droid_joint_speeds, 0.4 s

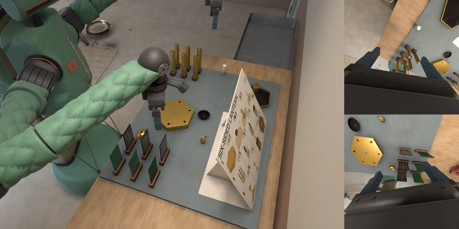R joints 147 71 -126 117 -67 99 -138, 596 -441 263, 0 0 -100, 0 -100 0, 110. L joints 114 34 -95 88 110 -98 55, 823 126 281, 0 0 -100, 0 -100 0, 110. Torso joints 491. Base. Camera 673 -1023 918, -4 66 -75, 100 2 -3

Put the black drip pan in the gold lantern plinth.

[-0.22, -0.24, -0.03, -0.04, -0.02, -0.31, 0.09, 0.11, 0.00, 0.00, 0.00, -0.01, 0.00, 0.00, 0.00, 0.00, -0.002, 0.001, 0.001, 0.001]
